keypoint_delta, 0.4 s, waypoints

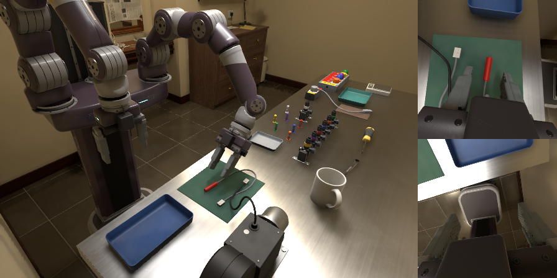R -211 379 527, 0 100 0, -72 0 -69, 94. L 40 501 595, -46 78 -43, -68 0 73, 46. Camera 568, 1 55 84, 100 -2 0

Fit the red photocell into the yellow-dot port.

R500500500 L500518498499499500497498499
